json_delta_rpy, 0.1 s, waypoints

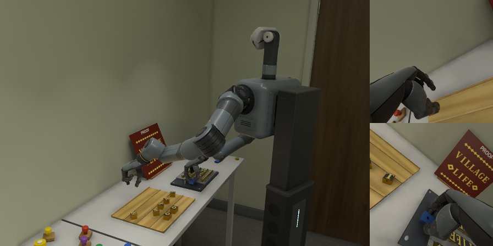R 368 154 842, -9 -5 -99, 93 36 -10, 21, tips 17 27 123, 25 65 125, 6 65 124, -14 43 56. L 366 531 933, 3 1 -100, -79 -61 -3, 16, tips 16 -24 123, 25 -68 125, 6 -44 75, -13 -40 66. Base. Camera -854 1256 1613, 73 -62 -27, -64 -77 2

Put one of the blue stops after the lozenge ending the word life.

{"right": {"position": {"x": 1.6, "y": -1.5, "z": -1.9}, "rotation": {"roll": 0.4, "pitch": 0.1, "yaw": -0.5}, "grip": 0.07, "thumb": {"thumb_x": 2.4, "thumb_y": 12.1, "thumb_z": -3.0}, "index": {"index_x": -1.0, "index_y": -7.9, "index_z": -2.1}, "middle": {"middle_x": 0.0, "middle_y": -4.6, "middle_z": -1.6}, "ring": {"ring_x": 0.1, "ring_y": 0.1, "ring_z": 0.0}}, "left": {"position": {"x": -0.3, "y": -0.6, "z": 0.3}, "thumb": {"thumb_x": -0.1, "thumb_y": -0.1, "thumb_z": 0.0}, "index": {"index_x": -0.2, "index_y": -0.1, "index_z": 0.0}, "middle": {"middle_x": 0.0, "middle_y": 0.1, "middle_z": -0.4}, "ring": {"ring_x": -0.1, "ring_y": -0.3, "ring_z": -0.2}}, "base": {"forward": -0.1, "left": 0.0, "turn_left": 0.0}}
